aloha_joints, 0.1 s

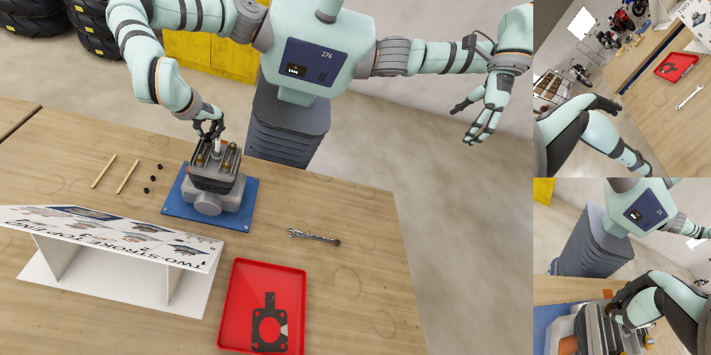R joints 90 73 -73 92 -80 111 52, 454 -231 228, 0 0 -100, -66 75 0, 6, tips 13 29 104, 20 49 106, 5 47 104. L joints 135 112 -88 127 -111 100 -167, 391 329 397, 0 0 -100, -100 0 0, 81, tips 13 10 103, 18 -89 104, 3 -90 105. Torso joints 211. Base. Camera 871 -115 665, -60 8 -79, -14 97 20
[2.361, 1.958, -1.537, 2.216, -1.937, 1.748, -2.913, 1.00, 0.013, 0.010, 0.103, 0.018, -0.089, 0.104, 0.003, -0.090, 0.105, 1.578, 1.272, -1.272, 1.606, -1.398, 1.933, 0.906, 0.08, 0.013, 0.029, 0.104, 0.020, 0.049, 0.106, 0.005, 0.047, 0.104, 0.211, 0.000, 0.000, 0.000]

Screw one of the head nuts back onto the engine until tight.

[2.356, 1.958, -1.541, 2.218, -1.938, 1.741, -2.909, 1.00, 0.013, 0.010, 0.103, 0.018, -0.089, 0.104, 0.003, -0.090, 0.105, 1.442, 1.417, -1.155, 1.758, -1.245, 1.538, 1.456, 0.00, 0.015, 0.039, 0.101, 0.018, 0.040, 0.103, 0.005, 0.046, 0.104, 0.212, 0.000, 0.000, 0.000]
